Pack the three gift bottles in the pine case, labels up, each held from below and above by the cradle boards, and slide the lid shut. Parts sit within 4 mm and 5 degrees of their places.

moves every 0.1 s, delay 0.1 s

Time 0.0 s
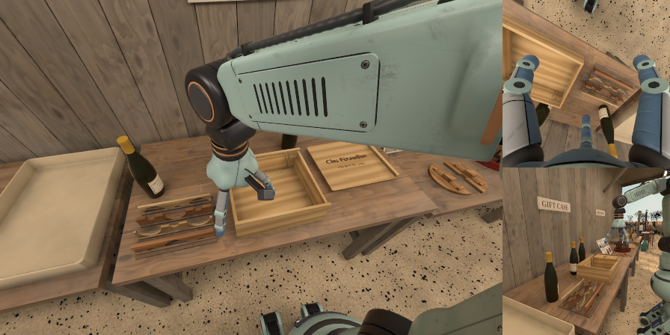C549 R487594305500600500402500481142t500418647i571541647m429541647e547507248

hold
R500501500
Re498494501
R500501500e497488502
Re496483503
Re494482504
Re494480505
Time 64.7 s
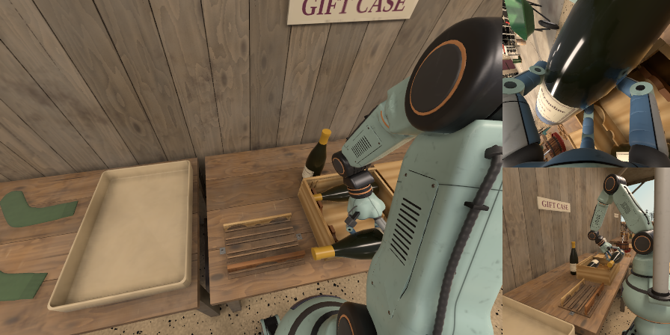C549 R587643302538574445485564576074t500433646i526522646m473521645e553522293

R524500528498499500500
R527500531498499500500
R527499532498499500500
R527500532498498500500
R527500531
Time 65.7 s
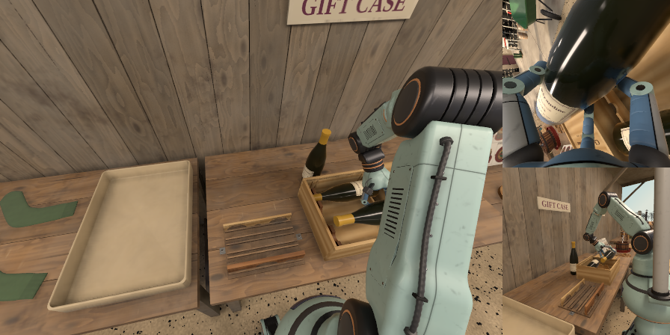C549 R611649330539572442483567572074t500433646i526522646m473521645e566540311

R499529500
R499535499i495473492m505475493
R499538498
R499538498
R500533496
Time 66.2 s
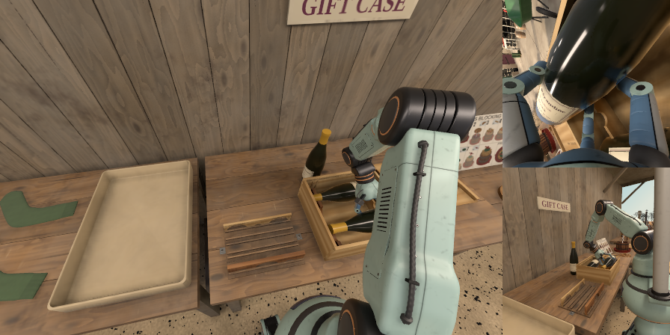C549 R611667330539572442483567572074t500433646i526522646m473521645e569552319

R500526495
R500517497
R500512499t500524501i494481495m506483496
R499505500t500508501i498495499m502495499
R499503500t500501500i501502500m499502500
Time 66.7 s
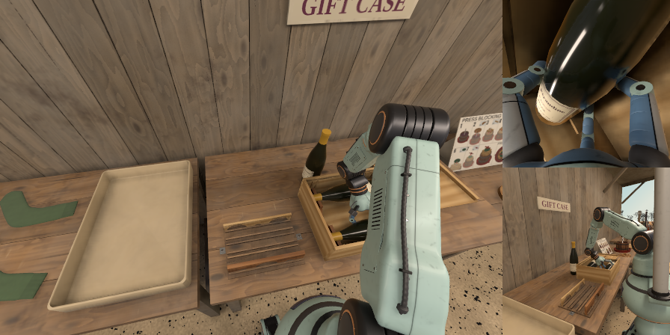C549 R612681329539572443483567572074t500432645i526520645m474520645e571561323

R499502499500501504500t500499500i503503500m497503500
R499500499500503508500t500502501i502501501m498501501
R499499499499504511500t500501501i503502501m497501501
R498498500499503511500t500498501i508504501m493503501
R499498500499503511500t500489500i531514500m474512501
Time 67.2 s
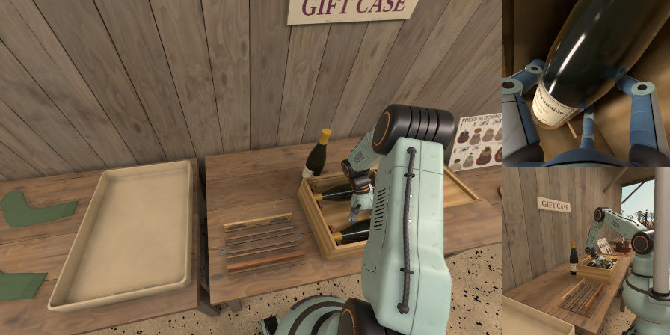C549 R611681329530574440479566572080t500429645i528523646m471522645e574561323

R499498500500503510500t500489500i538517497m472512501
R499499499500502506500t500498501i527510498m478509500
Rt500494499i517506497m488505499
Rt500493498i506500499m490506499
Rt500492497i497497501m490507498
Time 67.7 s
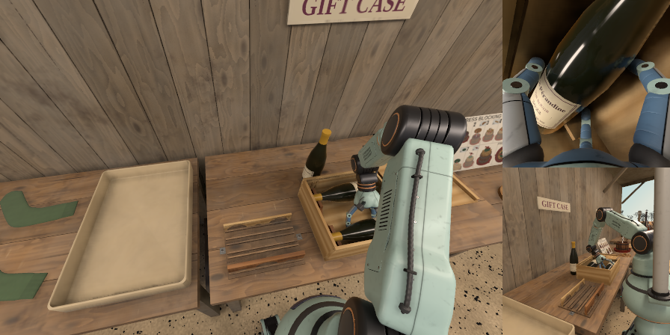C549 R610680329518577439472564572125t500425648i565538645m446530647e577561321

Rt500491496i494497501m491507498
R500500498t500500499i494498502m494506499
R498493503t500506500i493497502m503501500
R495483511t500513502i487493503m512496502
R492472518t500519502i479488502m522488501
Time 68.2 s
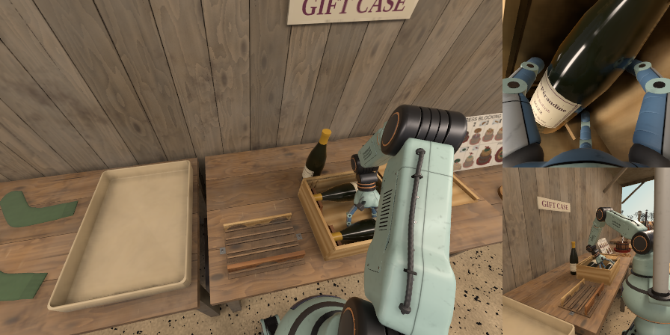C549 R610679329518577439473564572125t500426647i560535647m440534647e577560321

R491464520t500500499i503502499m496503499
R494454515t500494498i510506498
R497449506499500500500m486508498
R499448503498498501500t500490500i513507499m486508499
R499452504496495501500t500489500
